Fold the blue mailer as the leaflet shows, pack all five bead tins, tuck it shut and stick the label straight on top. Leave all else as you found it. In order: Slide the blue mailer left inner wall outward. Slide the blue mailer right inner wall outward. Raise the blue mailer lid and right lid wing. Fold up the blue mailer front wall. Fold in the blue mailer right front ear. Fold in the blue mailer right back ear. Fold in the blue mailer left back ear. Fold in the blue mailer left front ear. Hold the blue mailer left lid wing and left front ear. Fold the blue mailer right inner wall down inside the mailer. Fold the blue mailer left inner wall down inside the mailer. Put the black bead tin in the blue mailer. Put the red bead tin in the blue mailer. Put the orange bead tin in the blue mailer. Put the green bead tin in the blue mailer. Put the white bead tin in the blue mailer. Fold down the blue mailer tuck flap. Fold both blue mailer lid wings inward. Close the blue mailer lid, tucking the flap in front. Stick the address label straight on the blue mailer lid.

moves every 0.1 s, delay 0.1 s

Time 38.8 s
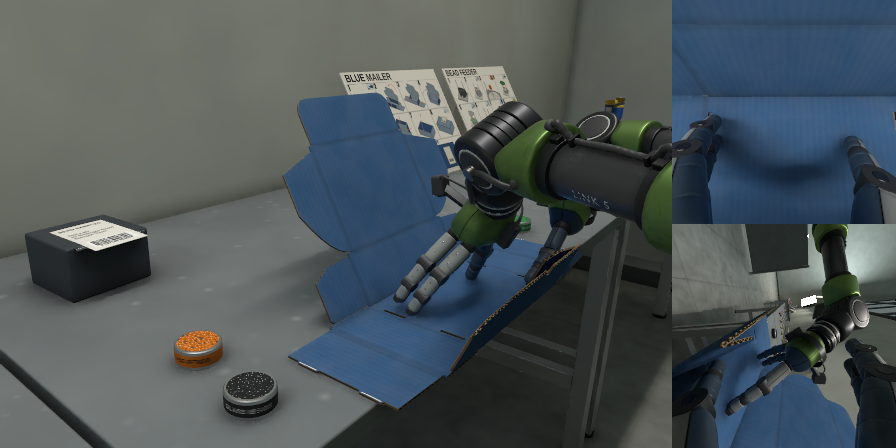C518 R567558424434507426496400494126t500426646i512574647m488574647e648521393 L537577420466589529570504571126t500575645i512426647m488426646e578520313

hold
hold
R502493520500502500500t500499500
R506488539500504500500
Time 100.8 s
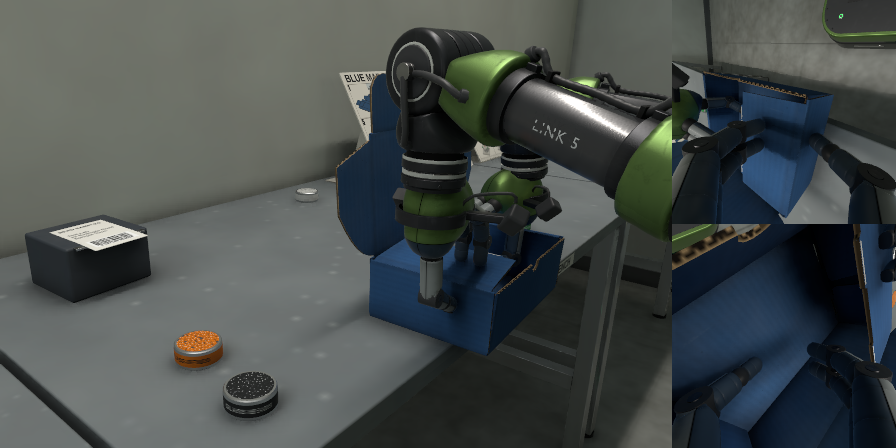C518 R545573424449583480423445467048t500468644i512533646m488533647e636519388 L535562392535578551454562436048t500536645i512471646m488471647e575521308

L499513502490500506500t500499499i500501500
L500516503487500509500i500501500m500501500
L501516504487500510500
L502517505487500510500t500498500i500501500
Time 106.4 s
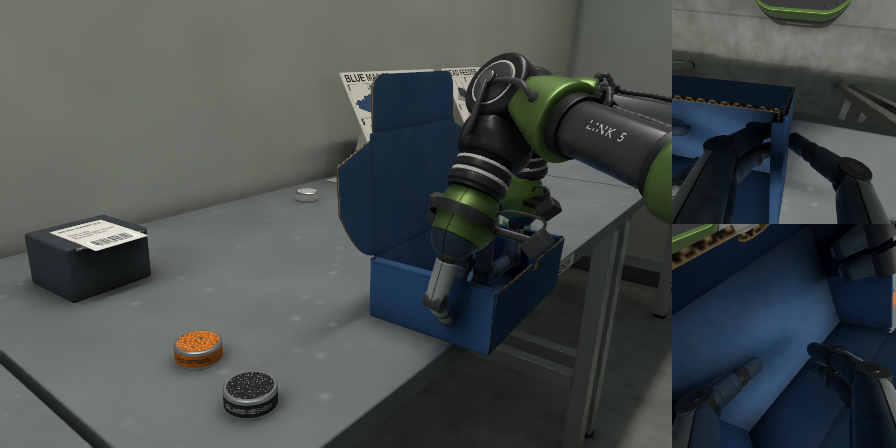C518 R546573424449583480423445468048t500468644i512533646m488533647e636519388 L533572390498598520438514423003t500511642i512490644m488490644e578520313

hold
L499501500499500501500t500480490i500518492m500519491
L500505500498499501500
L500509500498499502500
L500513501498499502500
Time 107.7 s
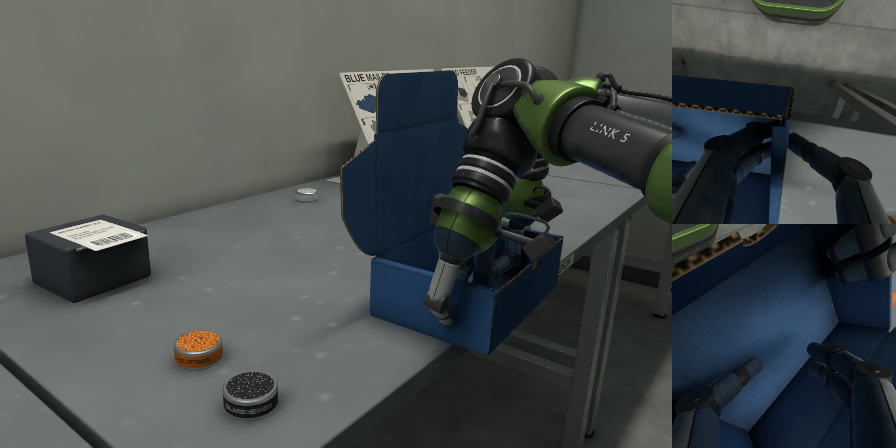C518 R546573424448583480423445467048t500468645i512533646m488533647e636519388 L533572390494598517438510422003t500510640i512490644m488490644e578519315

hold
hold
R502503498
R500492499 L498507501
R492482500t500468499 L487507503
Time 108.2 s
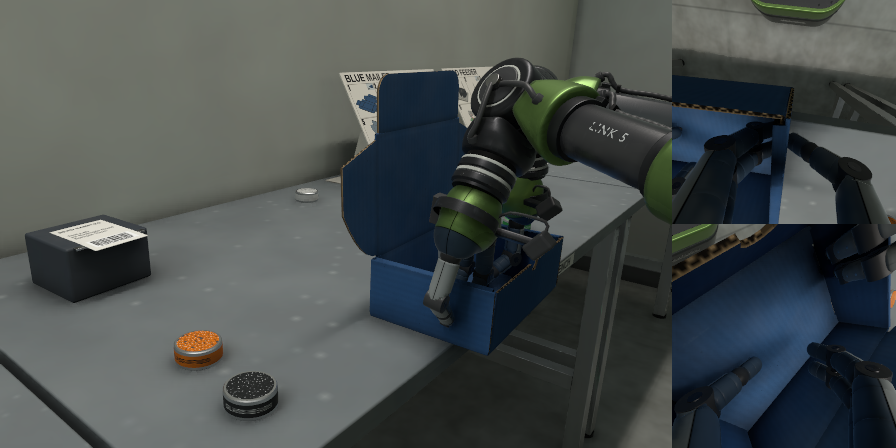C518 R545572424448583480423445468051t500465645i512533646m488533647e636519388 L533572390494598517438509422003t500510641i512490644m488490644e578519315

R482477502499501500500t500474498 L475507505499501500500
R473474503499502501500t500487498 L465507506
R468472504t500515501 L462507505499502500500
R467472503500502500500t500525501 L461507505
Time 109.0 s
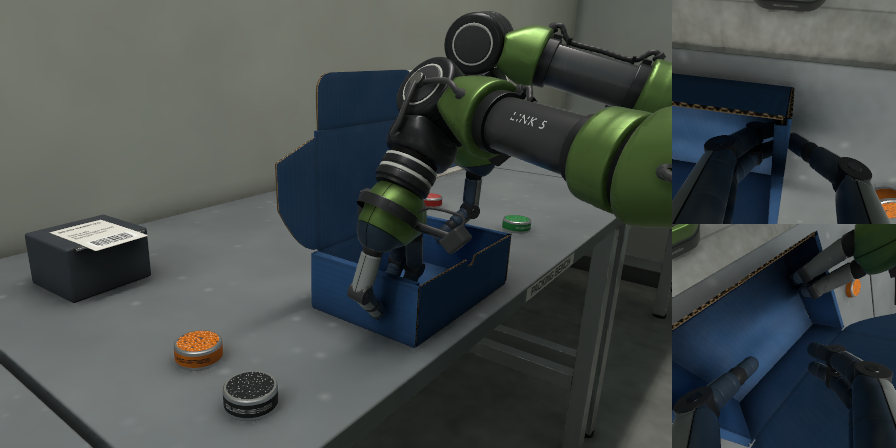C518 R528554426448583481422444471052t500464646i512533646m488533647e621514394 L512572395495598516436509424003t500510641i512490644m488490644e570516323

hold
hold
hold
hold
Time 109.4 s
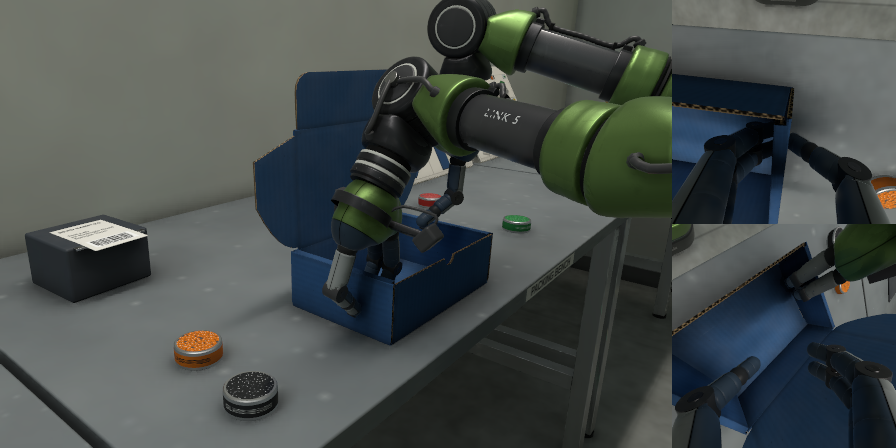C518 R524551426448583481422444471051t500465646i512533646m488533647e616511396 L507572395495598517435509425003t500510641i512490644m488490644e567514326

hold
L500500500500500500500
hold
hold
hold
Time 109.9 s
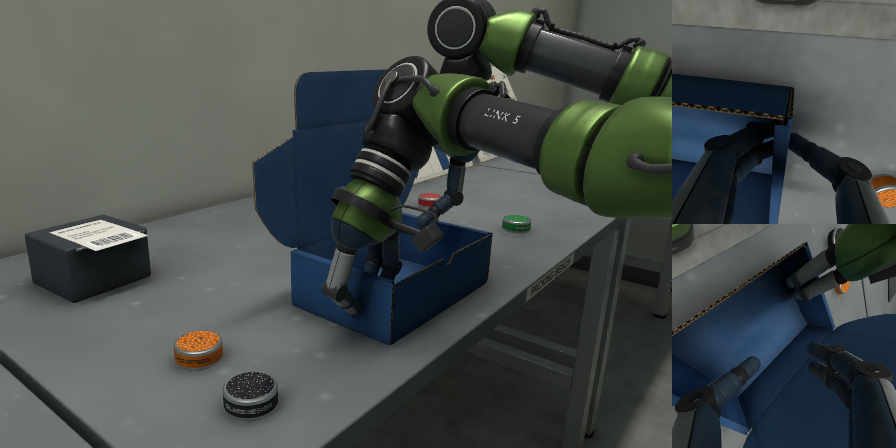C518 R524551426448583481422444471051t500465646i512533646m488533647e616511396 L507572396494598517435509425003t500510641i512490645m488490645e567514325

hold
hold
L501499499
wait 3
R513492512500512504500t500494500i500507501m500507500 Lt500487494i500512495m500512495
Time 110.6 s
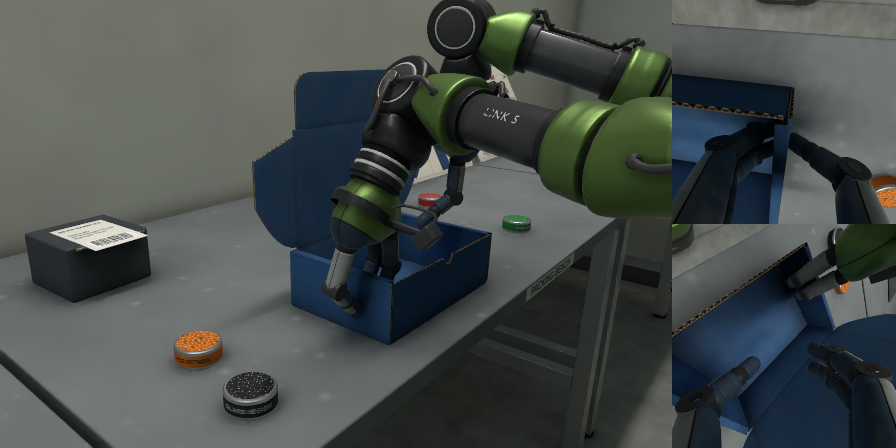C518 R524551426448583481422444471051t500465646i512533646m488533647e616511396 L507572396495598517435509425003t500510641i512490645m488490645e567514325

R525484525499525507500t500485500i500515501m500515500 Lt500498499i500502499m500502499
R539482538498539511500t500479499i500522500m500521500 Lt500501500i500499500m500499500
R545485544497546513500 Lt500502500i500498500m500498500
R548490547495550514500 Lt500503500i500497500m500497500
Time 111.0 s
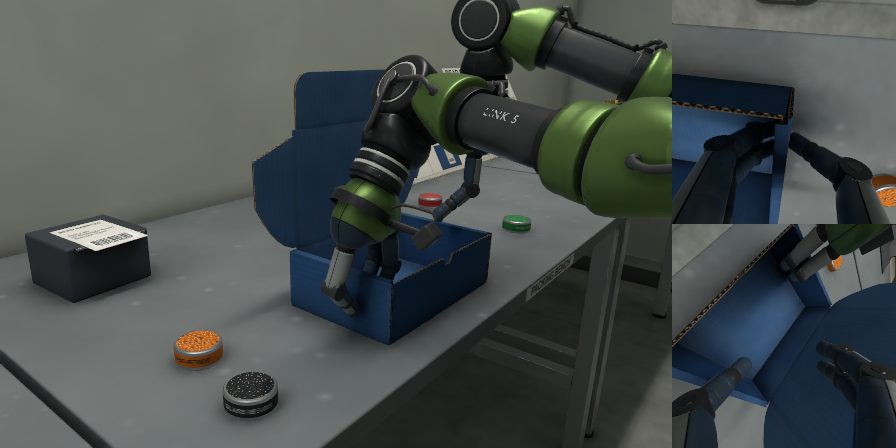C518 R530547433439579493422439490078t500452646i512547647m488547647e624514395 L507572396495598517435509425006t500512642i512489645m488489645e567514325

R547493549494551515500t500497500 Lt500507501i500491500m500491500
R546495549493551514500i500501500 Lt500521503i500481501m500481501
R545498548492550514500 Lt500527503i500475501m500475501
R544500547491550514500 Lt500530502i500472501m500472501
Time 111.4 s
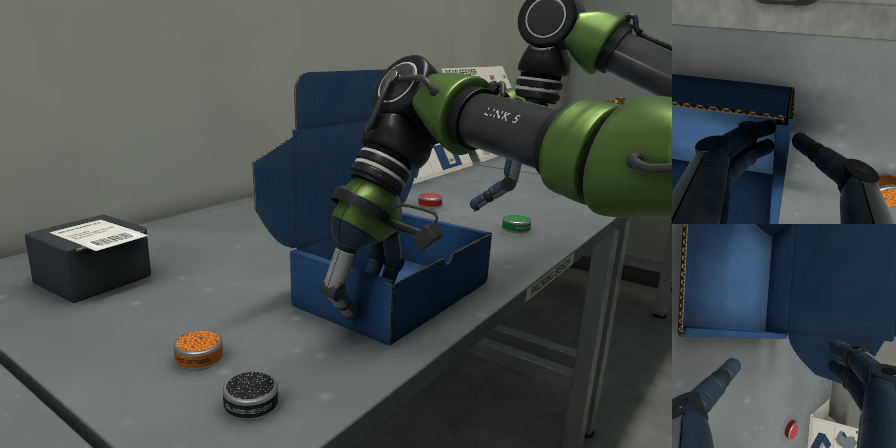C518 R546544451433569527441428537095t500443645i512556646m488555647e638519392 L507572396495598517435509425025t500521643i512480646m488479646e567514325

R544502547490550514500 Lt500527501i500473500m500473500
R544503548489550514500 Lt500516500m500482500
R543504548488550514500 L500497499
R542507548486550515500 L500482498t500502500
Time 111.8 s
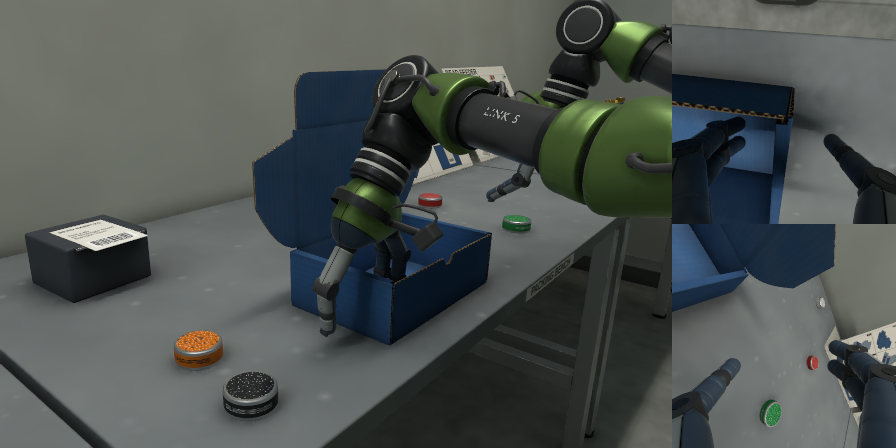C518 R561544468447564556485428568095t500443645i512556647m488555647e645521390 L507572396495598517435509425090t500555646i512448647m488448647e567514326

R542509547485549516500 L500464497
R542510548485548516500 L501448496500499499500m500499500
R542511548484548517500 L501444495502496499500
R542512548483547518500 L501459490512486498500
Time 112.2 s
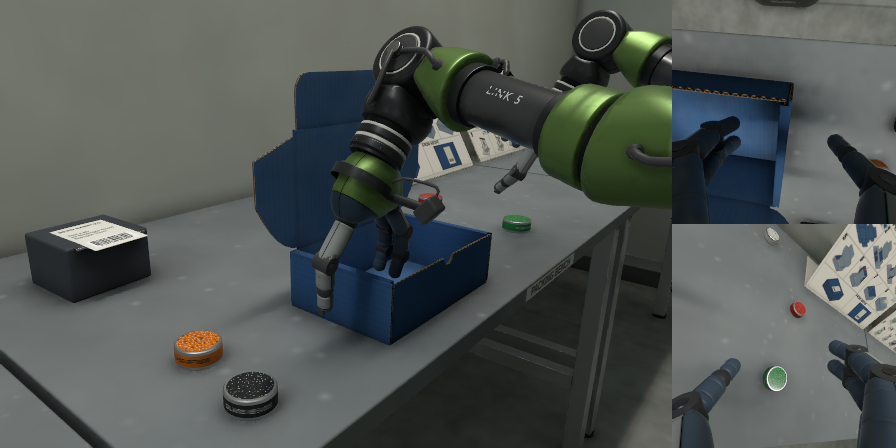C518 R575547486472568568540443572095t500443645i512556647m488555647e647521392 L507563395495598517435509425095t500557645i512445646m488445647e567514325

R542514548482547519500 L501480484522474497500
R542516548482546520500 L502498478529464495500
R542517548482545520500 L502504476530459493500
R542520548482544521500 L502506476529457492500
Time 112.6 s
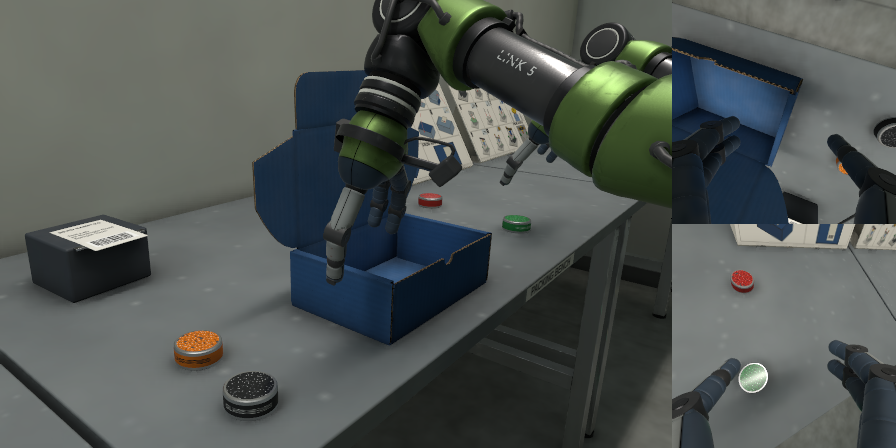C518 R590553503494578562583470546095t500443645i512556647m488555647e646519400 L508552391491593535455527415095t500557646i512445646m488444647e569517318

R540520546482541521500 L503507477527457490500
R529515532487529516500 L503507479525456489500
R516507516 L503506479524456487500
R505502503499505502500 L502506479522455486500
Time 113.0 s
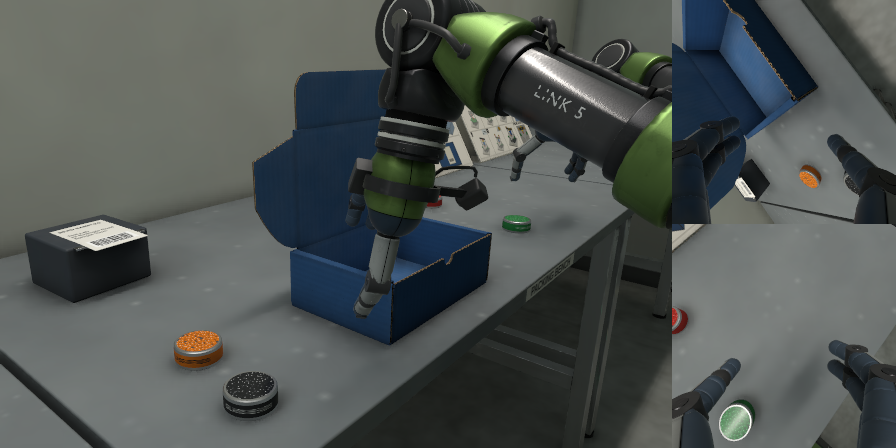C518 R604560518500589545600498504095t500443645i512556647m488555647e647515411 L508554385476580556504558418095t500557646i512445646m488444647e576521305

R501499499 L502506479521455484500
L502506480519455482500
L502506480518455480500
L502505481516456478500
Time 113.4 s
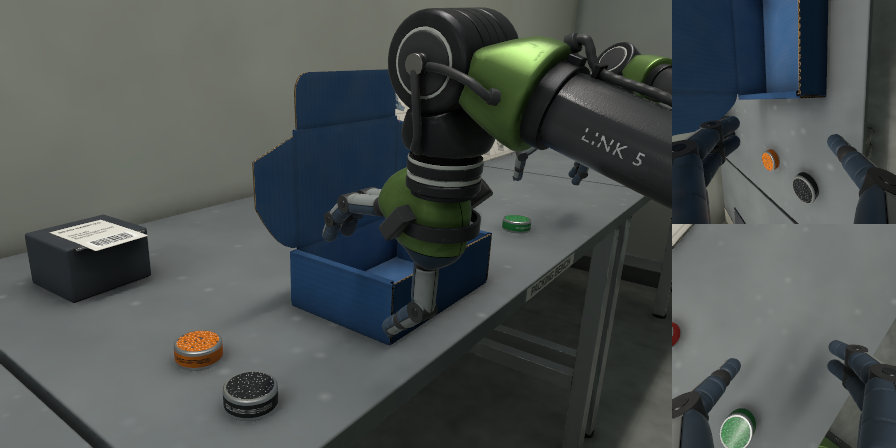C518 R605560519500590544600500500095t500443645i512556647m488555647e647515412 L508556378459571557552570450095t500557646i512445646m488444647e583523296

L502505481515456476500
L501505482514457474500
L501505481513458472500
L500504481512460470500
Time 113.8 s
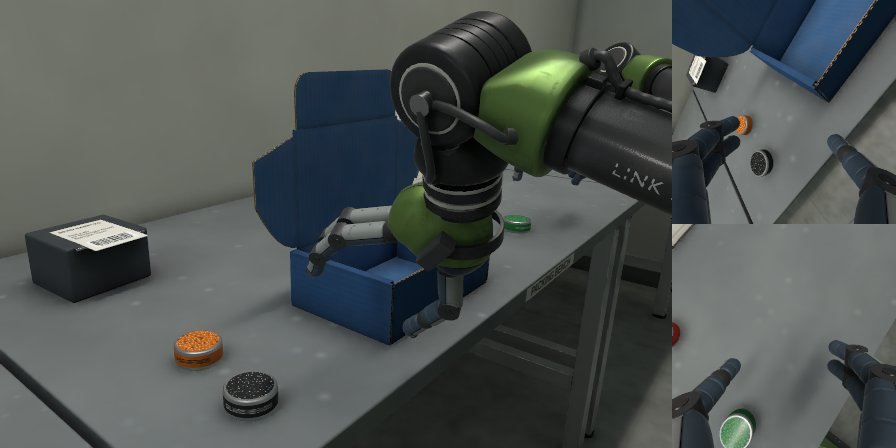C518 R605560519500590544600500500095t500443645i512556647m488555647e647515412 L509558372451574546583556499095t500557646i512445646m488444647e587523292

L500504481511461468500
L499504481511462467500
L499504482510464467500
L500503487507475476500
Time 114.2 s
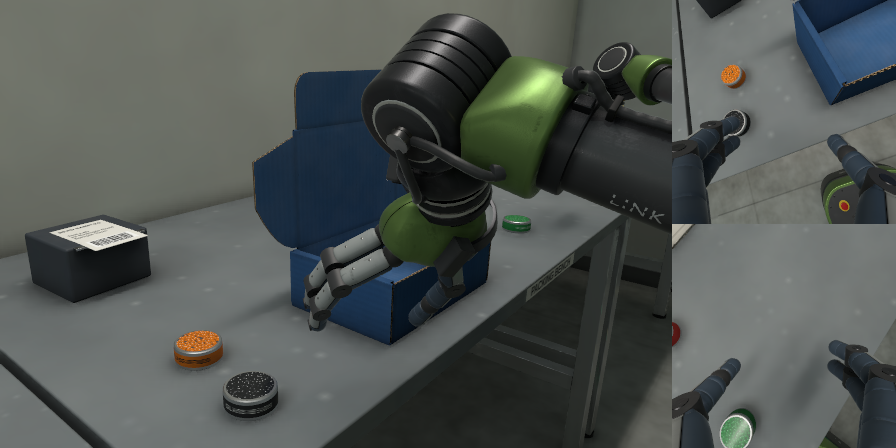C518 R605560519500590544600500500095t500443645i512556647m488555647e647515412 L509560365461585536587520546095t500557646i512445646m488444647e587523291

hold
hold
hold
hold
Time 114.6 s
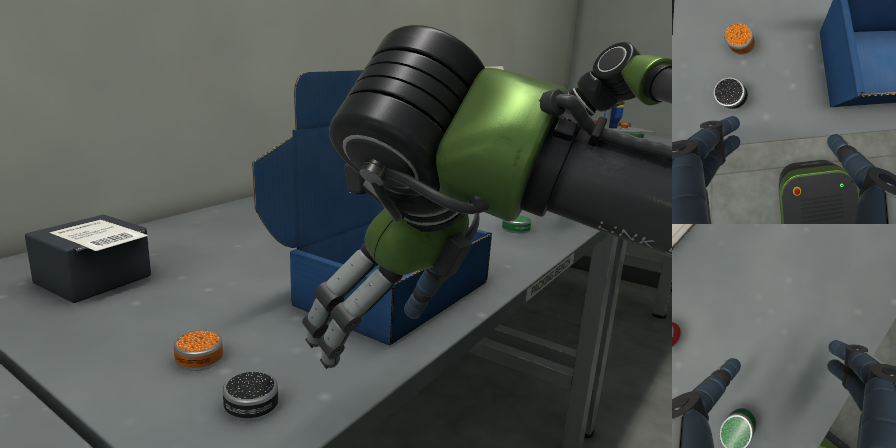C518 R605560519500590544600500500095t500443645i512556647m488555647e647515412 L509561362472590534577499564095t500557646i512445646m488444647e587523292

hold
L500499499
R500498498 L500499497
hold
L500499497
R501498499
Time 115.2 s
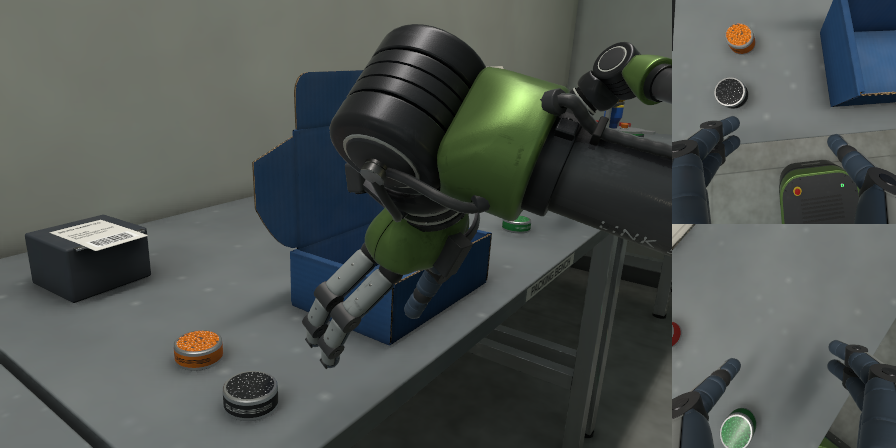C518 R605560519500590544600500500095t500443645i512556647m488555647e647515412 L509561362472590534577500564095t500557646i512445646m488444647e587523292

hold
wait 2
R500499499 B505499505
B517497515
B531495528
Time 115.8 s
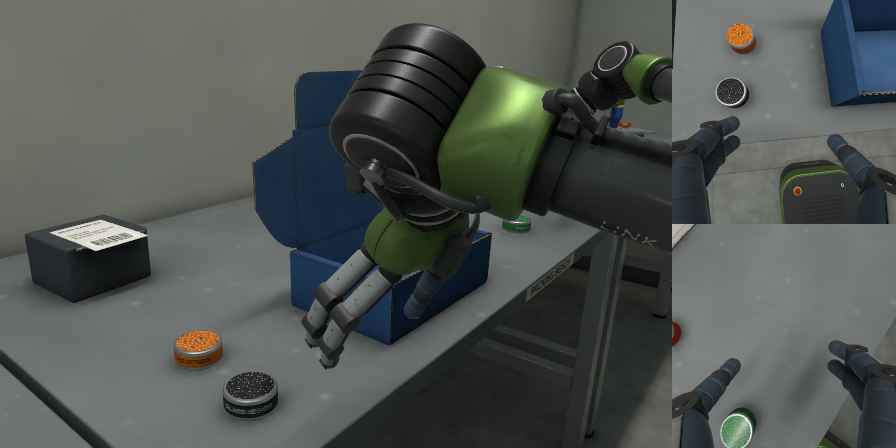C518 R604560519500590544600500500095t500443645i512556647m488555647e647515412 L509561361472590534576500564095t500557646i512445646m488444647e587523292

B542494538
B548493543
B547493542
B539494535
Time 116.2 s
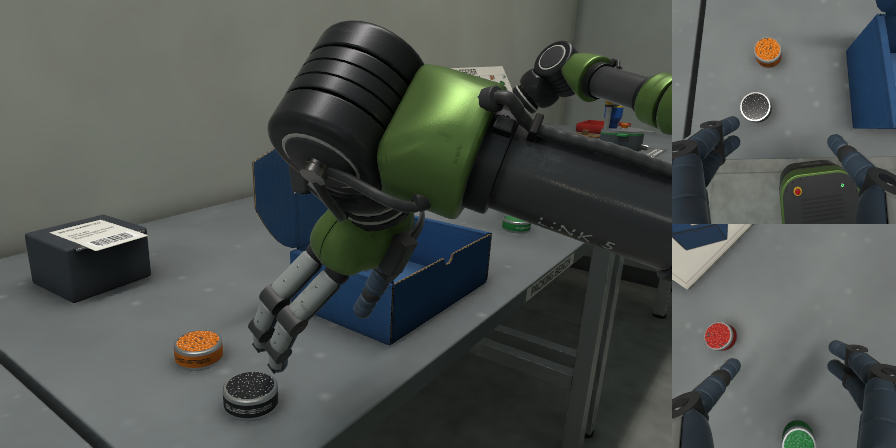C518 R574560526496590544599500510095t500443645i512556647m488555647e627515424 L495561360469590531570500572095t500557646i512445646m488444647e579523298

B526496524
hold
R504495496500500501500
hold
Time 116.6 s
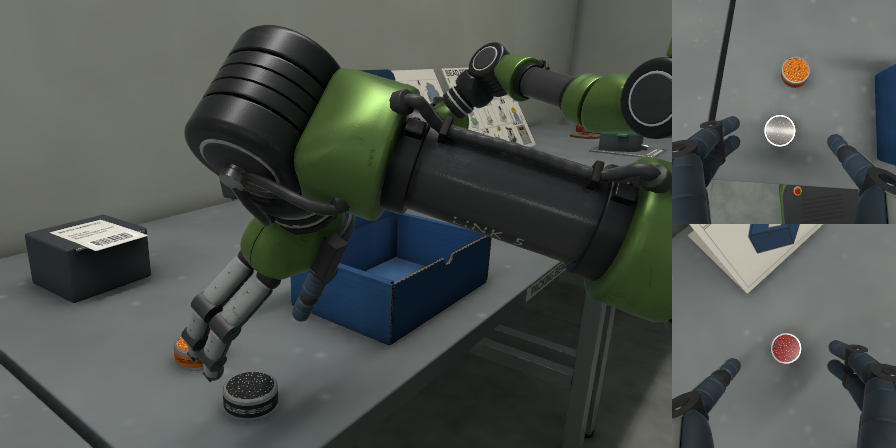C518 R551560530493590543599499517095t500443645i512556647m488555647e612516431 L484561359467590528564500576095t500557646i512445646m488444647e574523303

hold
hold
hold
R500500500
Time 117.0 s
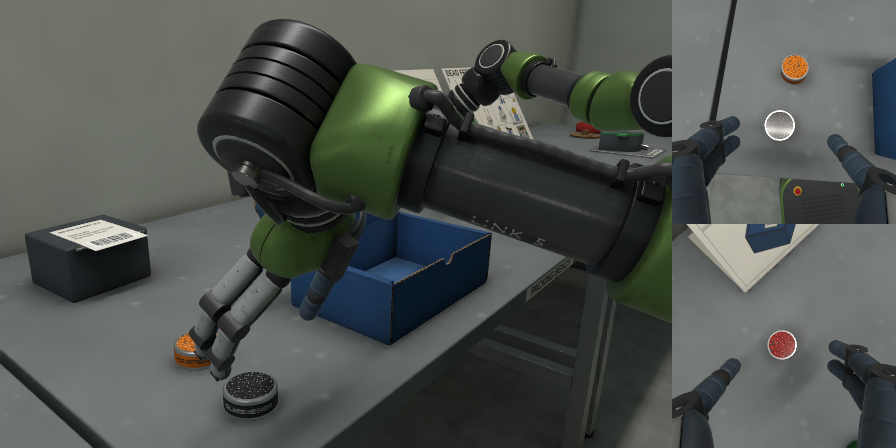C518 R552560529492590543599500517095t500443645i512556647m488555647e612515431 L485561358466590529565500576095t500557646i512445646m488444647e574523303

hold
hold
hold
hold
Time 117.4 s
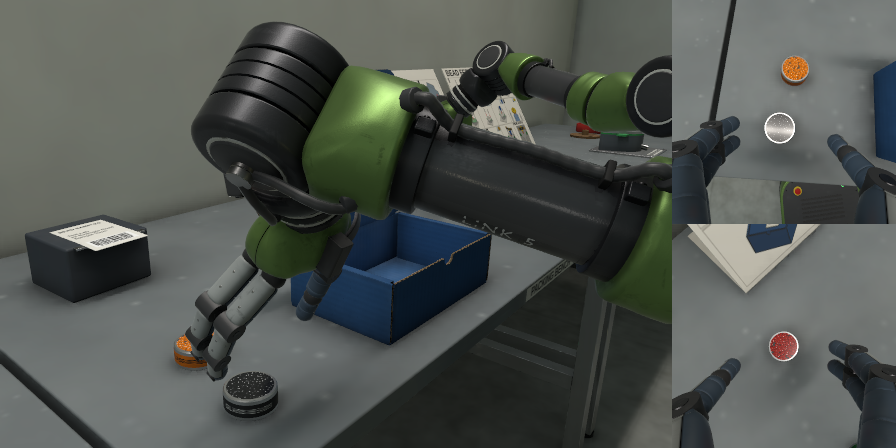C518 R552560530493590543599500517095t500443645i512556647m488555647e612515431 L485561359467590529565500576095t500557646i512445646m488444647e574523303

hold
R499517509496500499500t500505500i500495500m500495500 L494517502497500497500t500495500i500506500m500505500
R498533518493499499500t500512500i500488500m500488500 L490533503495499495500t500488500i500513500m500512500
R498545518t500512500i500488500m500488500 L490544503495499495500t500488500i500513500m500512500
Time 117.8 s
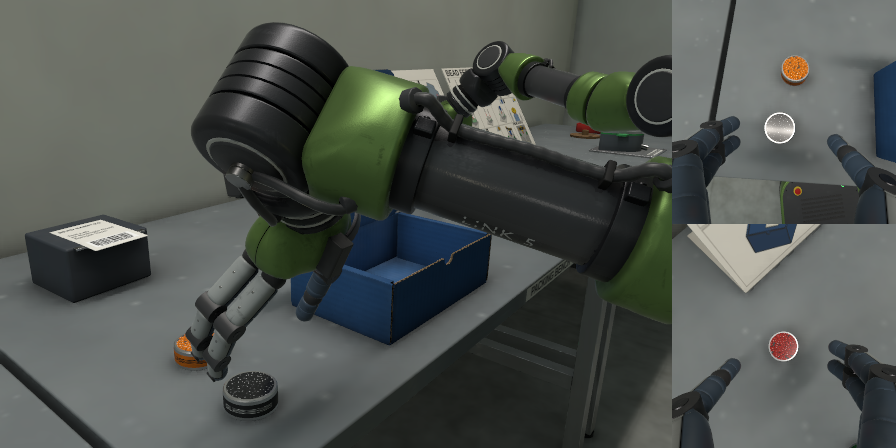C518 R552561530493590542599500517093t500444645i512555647m488555647e612515432 L484562359467590528565500576093t500556646i512446646m488445647e573523303

R499543511t500512500i500488500m500488500 L494541502497499497500t500488500i500513500m500512500
R500530502499500500500t500512500i500488500m500488500 L499528500t500488500i500512500m500512500
R502513499500500500500t500512500i500488500m500488500 Lt500488500i500512500m500512500
Rt500512500i500488500m500488500 Lt500488500i500511500m500512500
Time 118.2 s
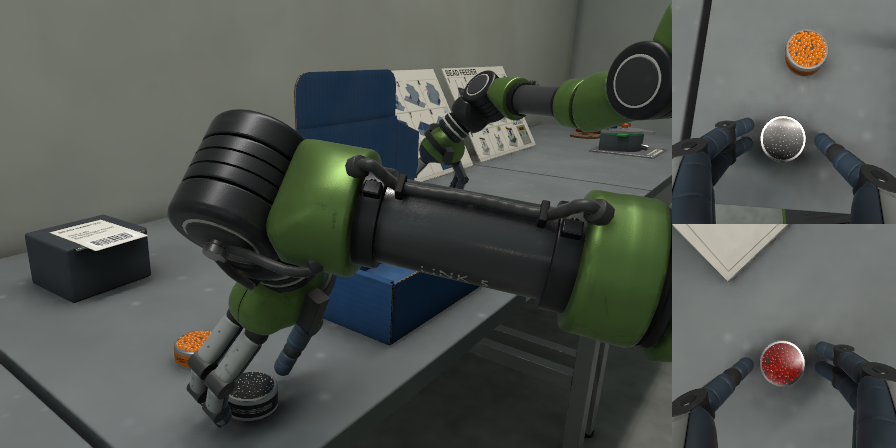C518 R551576535493593537598500518063t500460646i512540647m488539647e609511440 L482576360471593524564500577062t500540646i512462646m488460647e568523305

R501502498t500504500i500497500m500496500 Lt500493499i500505500m500507500
Rt500514497i500490498m500488498 Lt500482495i500513497m500516497
Rt500523492i500482495m500481495 Lt500474490i500521494m500522494
Rt500524492i500480495m500478495 Lt500478492m500518495
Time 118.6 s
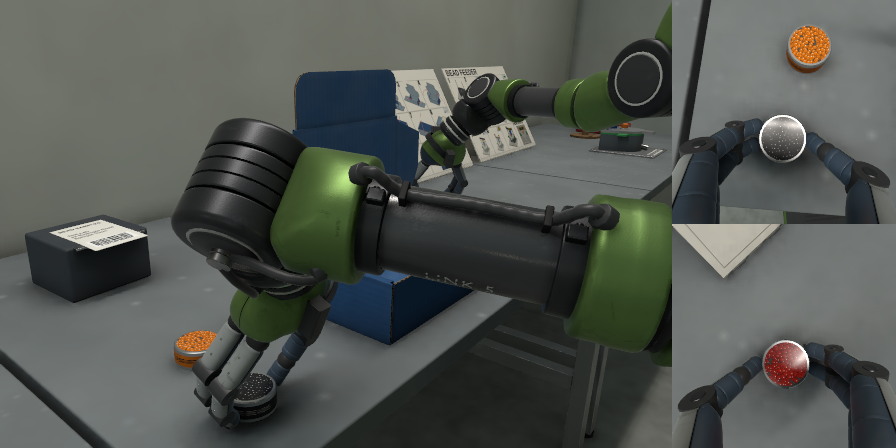C518 R552576535494593537598499518045t500470645i512531646m488533646e609510441 L482576359471593523564501577044t500530645i512469646m488469646e568523305

Rt500521493 Lt500479493i500521494m500518496
Rt500519494m500480496 Lt500481495i500521495m500517497
Rt500518494i500482496m500481496 Lt500482495i500520495
Rt500517495i500483496 Lm500516497
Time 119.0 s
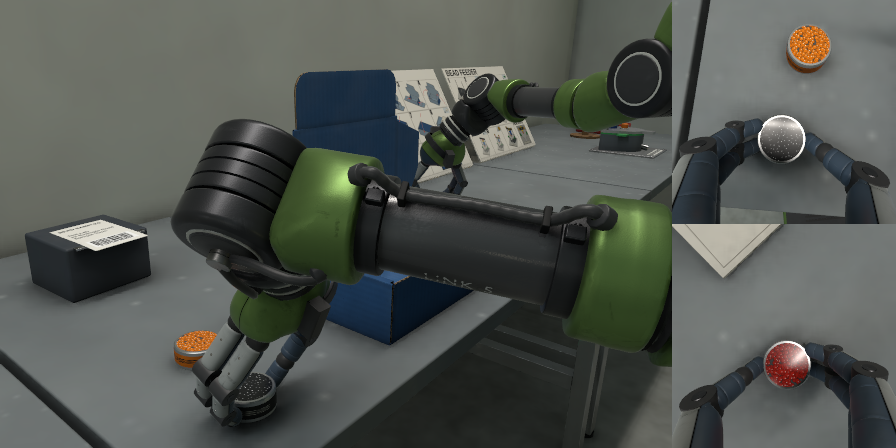C518 R552576535494593537598499518042t500472644i512530646m488532646e609510441 L482576359471593523564501577042t500528644i512470646m488469646e568523305

Ri500484496m500482496 Lt500482495i500518495m500515497
Rt500516495 Lt500483495
Rm500483497 Li500518496m500514498
Lt500484496i500517496
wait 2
R499480498 L501480500t500484496m500513498
R499458499 L501459500
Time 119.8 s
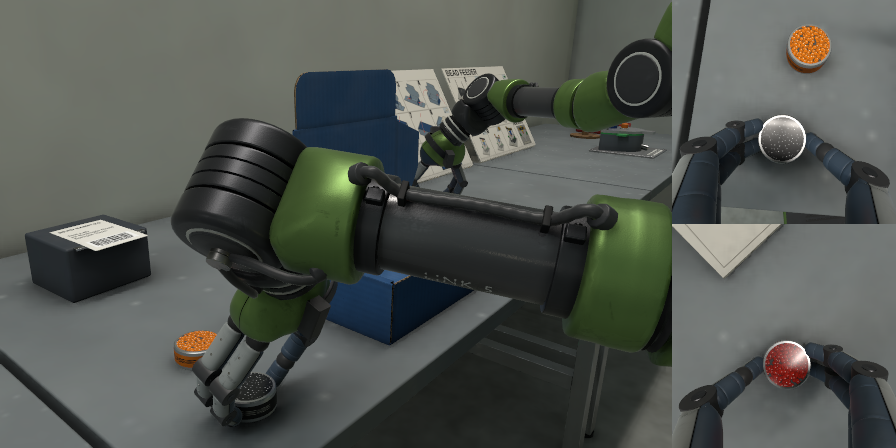C518 R552576535494593537598499518042t500472644i512530646m488532646e609510441 L482576359471593523564501577042t500529645i512470646m488470646e568523305

R499435500 L500436500
R501431498 L501432498t500485496i500515496m500512497
R502448498t500516496i500485497 L501449498m500511497
Lt500486497
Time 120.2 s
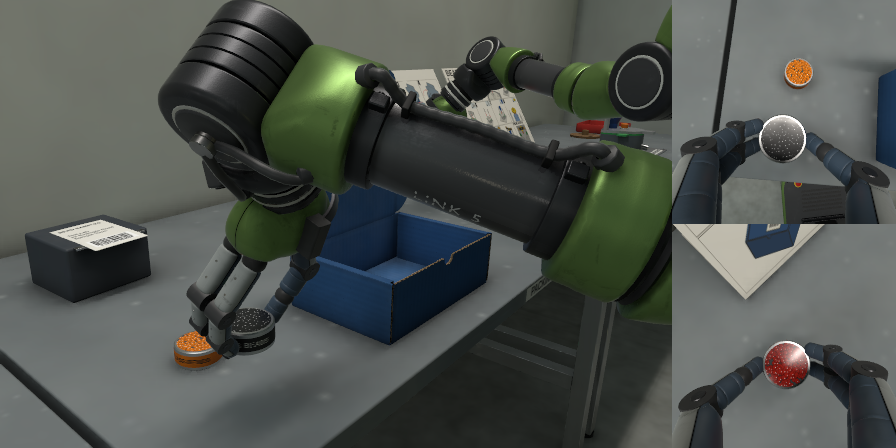C518 R551557535493593537598500518042t500471644i512530646m488531646e610511439 L482557360471593524564500577042t500529645i512470646m488470646e567523305

hold
Ri500486497m500485497
R500499499
Rt500515496i500487497m500486497 L501499499 B500500499
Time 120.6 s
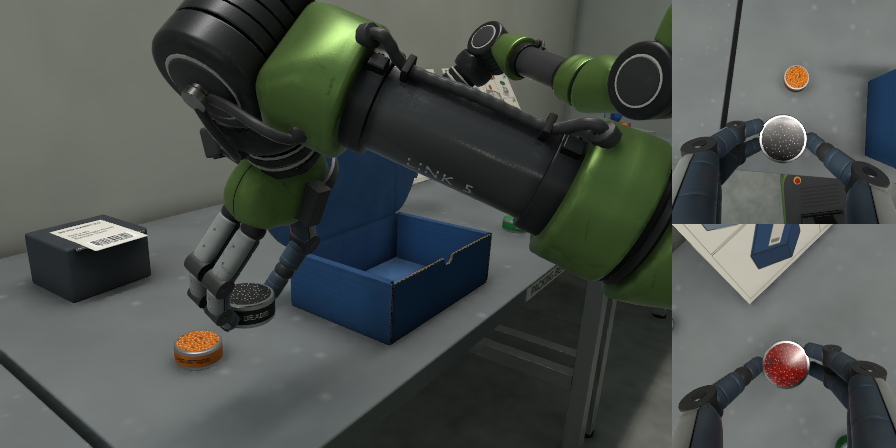C518 R551553535493593537598500518042t500471645i512530646m488531646e609511440 L482553360471593524564500577042t500530645i512471646m488471646e566522305

B499501489
Li500513497m500510498 B497502471
B495502454
B495502448
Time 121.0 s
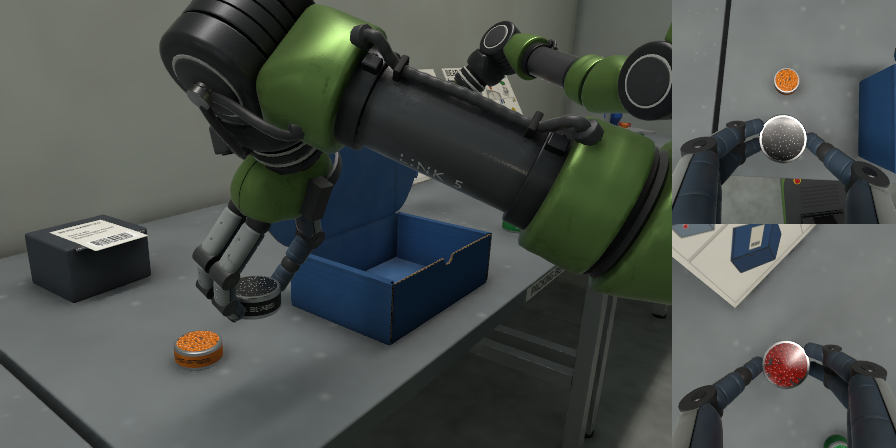C518 R562553537496593537599500513042t500471645i512530646m488531646e613511439 L483553366473593525568500574042t500530645i512471646m488470646e565522307

B495502452
B496502466
hold
hold
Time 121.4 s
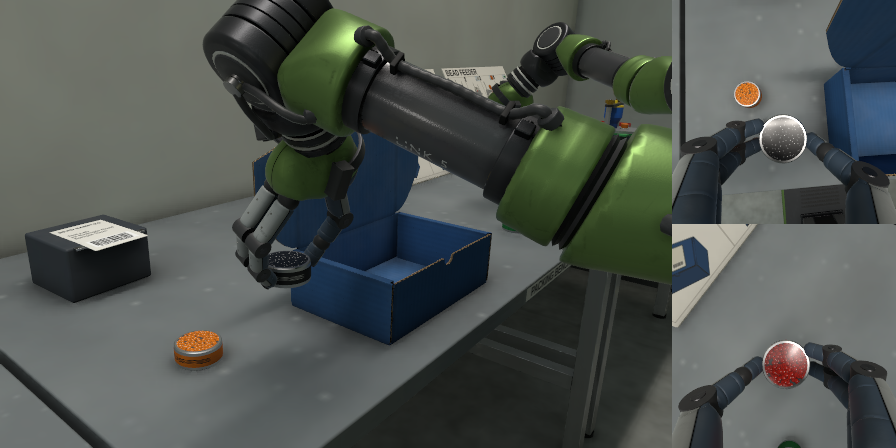C518 R587553541499593537600500501042t500471645i512530646m488531646e627511438 L489553380475593528576500565042t500530645i512471646m488470646e562522312

hold
hold
hold
hold
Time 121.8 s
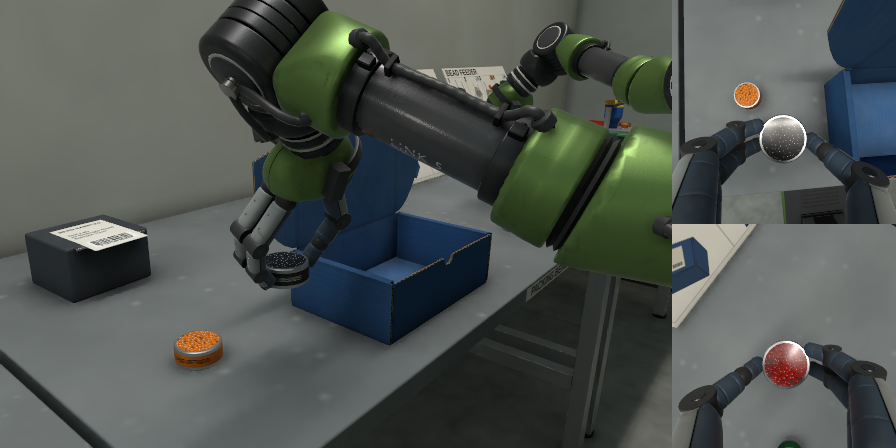C518 R586553541500593537600500501042t500471645i512530646m488531646e628511438 L488553380476593528576500565042t500530645i512471646m488470646e562522312

hold
hold
hold
L512499517501498501500
L525499534502496501500
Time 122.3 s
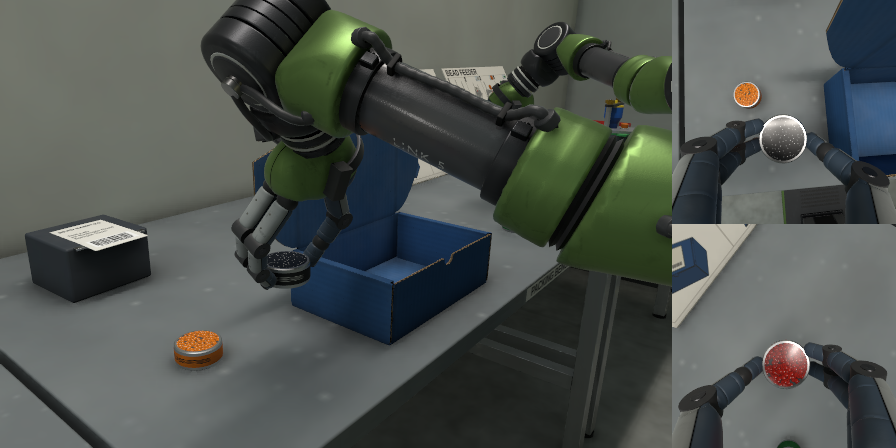C518 R586553541500593537600500501042t500471645i512530646m488531646e628511437 L488553380476593528576500565042t500530645i512471646m488470646e562522312

L536499549502494502500
L538499552502494502500
L538499553503494502500
L538500553503494502500
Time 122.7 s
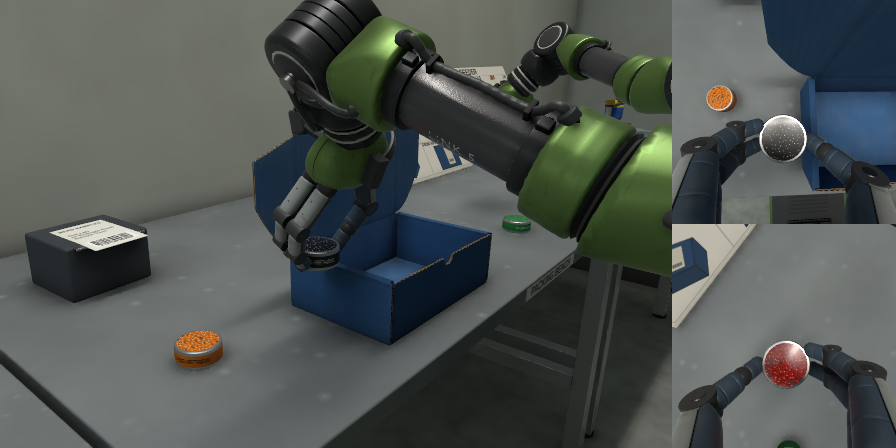C518 R586553541500593537600500501042t500471645i512530646m488531646e628511437 L498553394472592528572501570042t500530645i512471646m488470646e565523312

L538500553503493502500
L536499550503494502500
L526499535
L514499517502498501500
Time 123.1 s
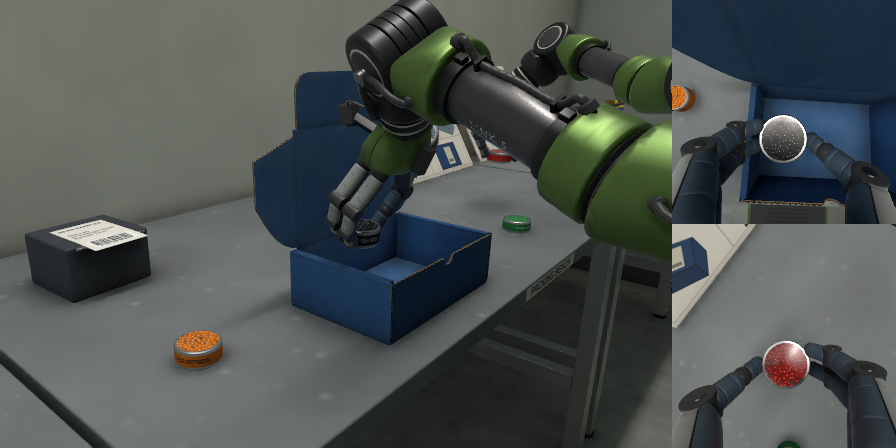C518 R586553541500593537600500501042t500471645i512530646m488531646e628511437 L510553412468591527566501575042t500530645i512471646m488470646e565523315

L504499504
hold
hold
L496517505499500497500
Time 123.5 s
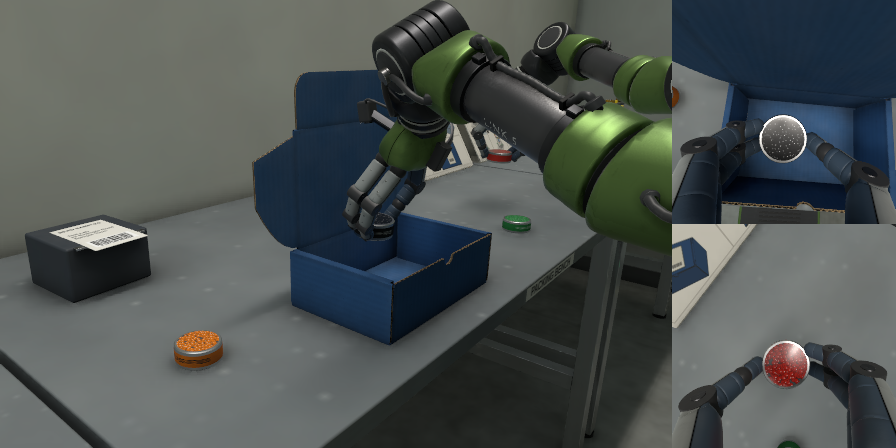C518 R586553541500593537600500501042t500471645i512530646m488531646e628511437 L514553417466590528565501576042t500530645i512471646m488470646e565522316

L492536511497500495500
L489553513496500495500
L490556510497500496500
L494545504
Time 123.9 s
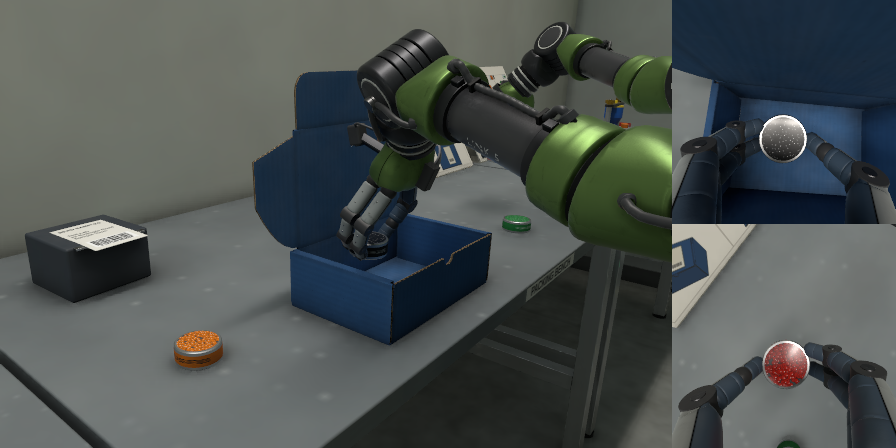C518 R587553541500593537600500501042t500471645i512530646m488531646e628511437 L511563420470592526565500576042t500530645i512471646m488470646e563522319

Rt500514497 L498529501
L501514499
L501505498
hold
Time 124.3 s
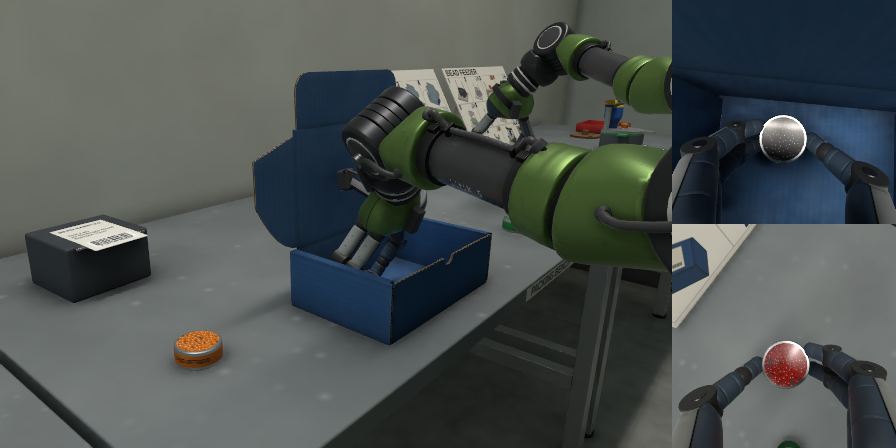C518 R586553541500593537600500501042t500471645i512529646m488531646e628511437 L510575421472593524565500576042t500530645i512471646m488470646e561522321

hold
hold
R489498474501495500500t500514497i500489497m500487497 Lt500489498i500510498m500507499
R478498449501489500500 Lt500496500i500504500m500502500
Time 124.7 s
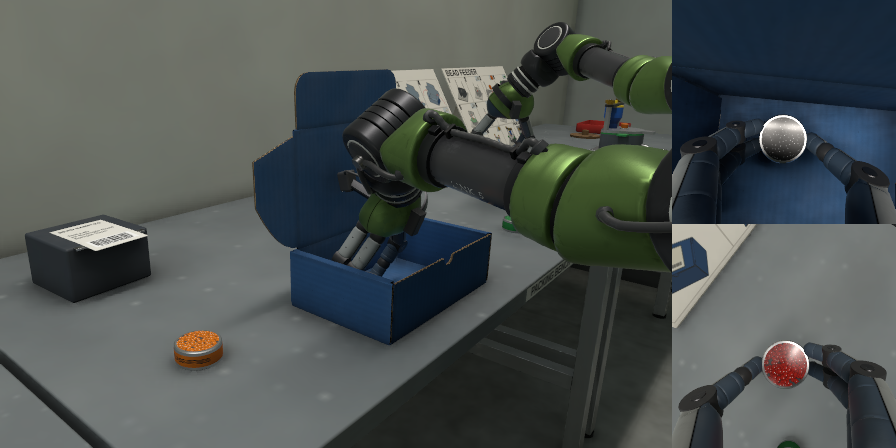C518 R586553541500593537600500501042t500470645i512529646m488531646e628511437 L510575421472593524565500576042t500530645i512471646m488471646e561522321

R468498429501485500500m500488497 Lt500501500i500499500m500499500
R466497425501484501500 Lt500502500i500498500m500498500
R466498425501484501500 Lt500503500i500497500m500496500
R466499425501484501500 L500497499t500503500i500496500m500495501
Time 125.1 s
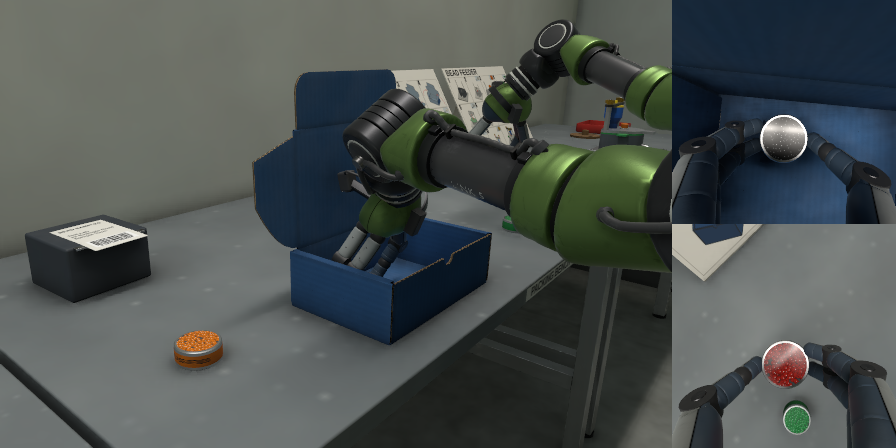C518 R576552519493592538598500517042t500470645i512529646m488530646e629517424 L510575421472593524565500576046t500533646i512469646m488470646e561522321

R466499425501484501500 L502480498501500501500t500512500i500488500m500485501
R465499425501484501500 L504460496501500502500t500519500i500481500m500474500
R465498425501484501500 L508444492503500503500t500520500i500480500
R464498426501483501500 L509441486504500504500m500488500
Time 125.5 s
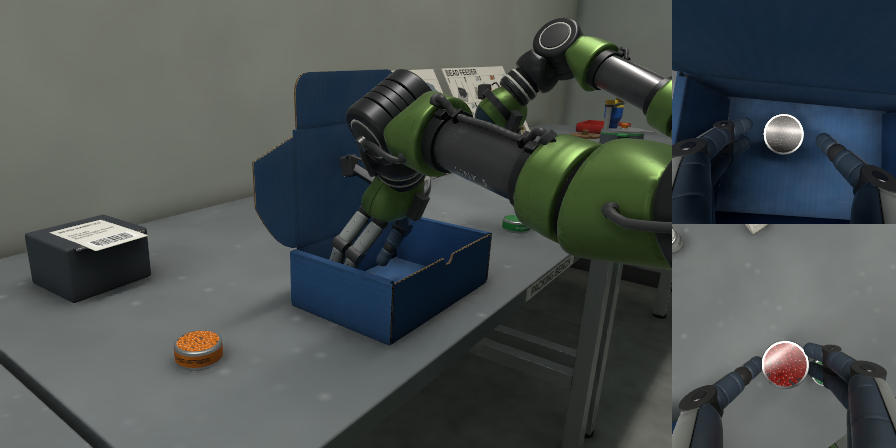C518 R564552494485591538594500535042t500470645i512529646m488530646e632521408 L511568420470592525565500576078t500548646i512454647m488451647e562522320

R463499428500483501500 L495450475504500504500m500496500
R461500429500483501500 L476462464502499503500
R458501430500484501500 L458478455
R456501430501484501500 L449491449i500499500
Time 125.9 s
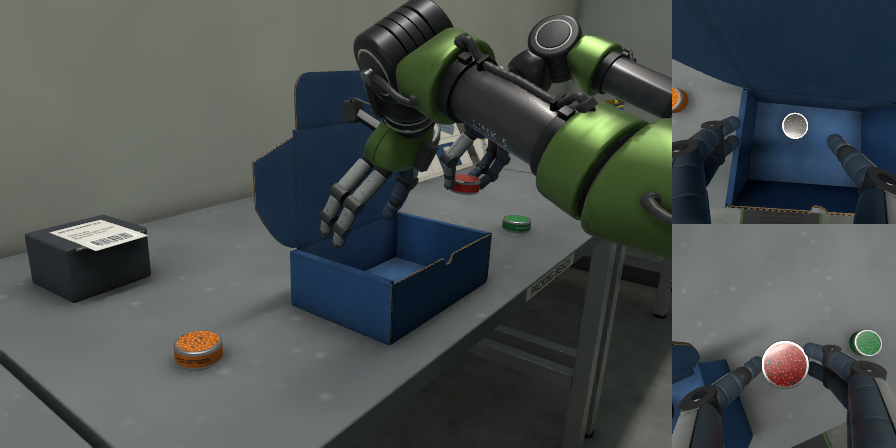C518 R551552469478591535585500553042t500470645i512529646m488530646e636523398 L508551412467590529565500576095t500557646i512445647m488444647e565522315

R456501431501484501500 L447502447
R456500432501484501500 L447508446
R456500432501484501500 L449514447
R457503437500484501500 L449517447
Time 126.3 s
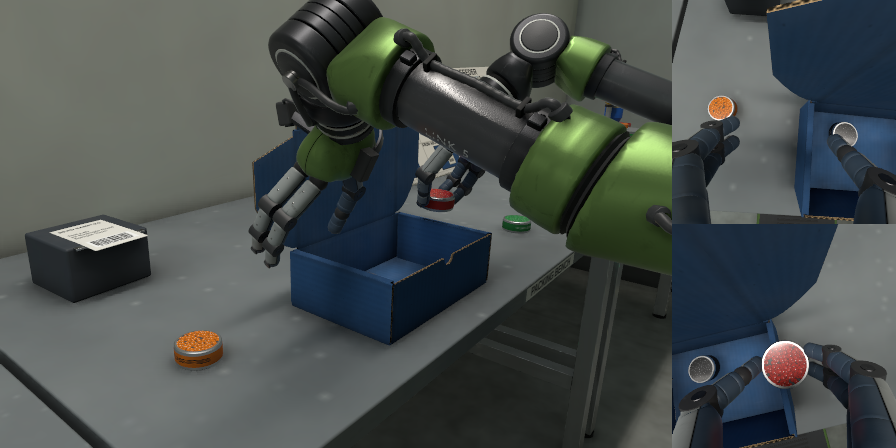C518 R536553446471590532574500568042t500470645i512529646m488530646e637523395 L490552394467590529564499576096t500557646i512444647m488444647e563523313

R464519459498489499500 L450521447499499500500
R473536485496494496500 L453522450
R483552503495498496500 L468517465
R489555508496499497500 L484508482
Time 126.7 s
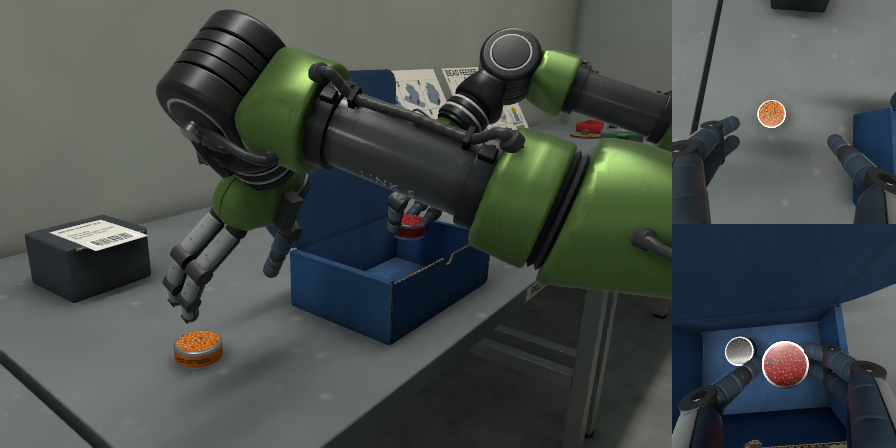C518 R524560433470592527565499576042t500470645i512529646m488530646e632522397 L473559376467590529564499577096t500557646i512444647m488444647e559522313

R496545506
R499529503
R502514501
R501505500
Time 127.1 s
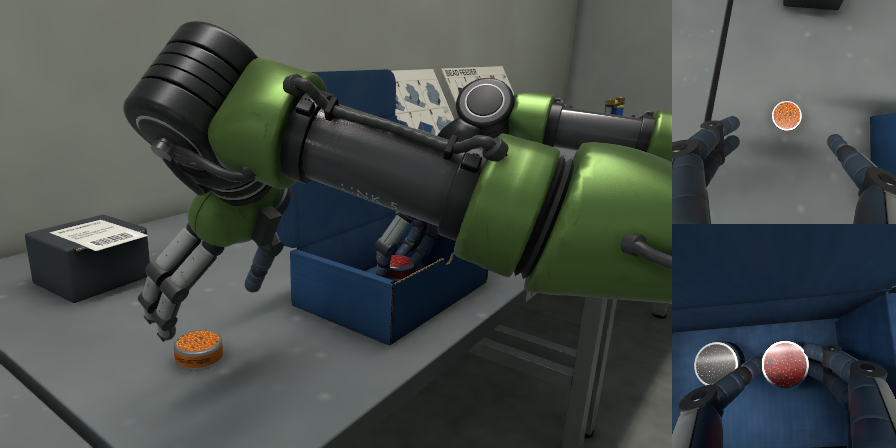C518 R522575434472593524565500576042t500470645i512529646m488530646e628522399 L470560374467590528564500577096t500557646i512444647m488444647e557522313

hold
hold
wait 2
L501499501
L501499502
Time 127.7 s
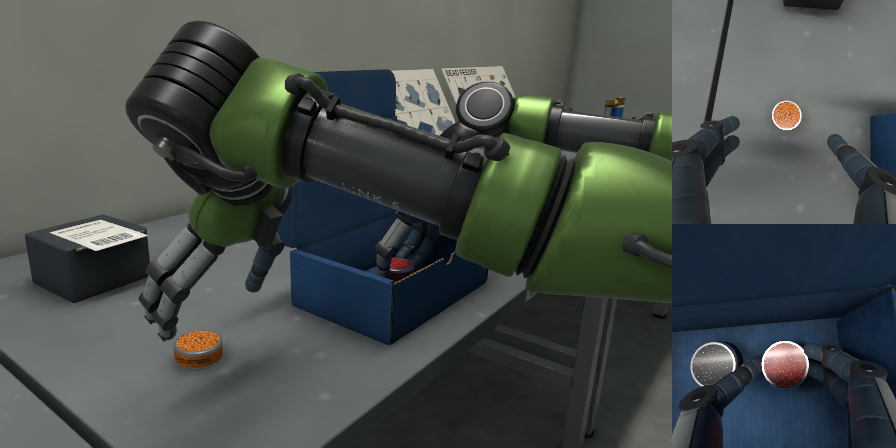C518 R522575435472593524565500576042t500470645i512529646m488530646e628522399 L470560374467590528564500577096t500557646i512444647m488444647e557522313

hold
hold
hold
R501499500
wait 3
Rt500513497i500490498m500490498
